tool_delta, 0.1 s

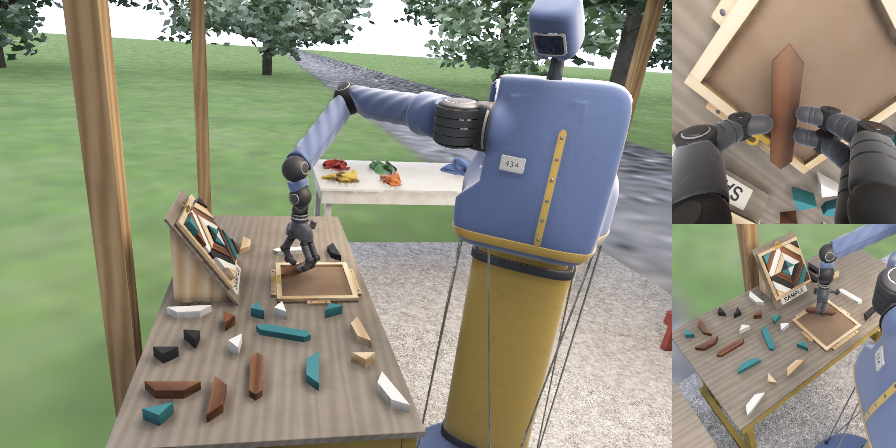R -88 752 1533, 1 100 -1, 76 -1 -65, 25, tips 0 -25 159, 15 23 160, -15 23 160. Base. Camera 1659, 2 35 94, 100 -6 0

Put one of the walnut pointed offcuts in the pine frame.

R528470500501500495486t500509496i500493497m500493497 B500500500
